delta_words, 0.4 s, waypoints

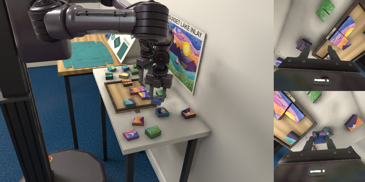R 115 564 853, 0 100 0, 95 0 -32, 43. L 69 579 1074, 0 100 0, -65 0 -76, 60. Base. Camera 1445, 2 53 85, 100 -4 0

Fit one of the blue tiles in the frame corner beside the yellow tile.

R left 37 away 93 ccw 48 close 10 L right 5 away 94 ccw 24 B500500500
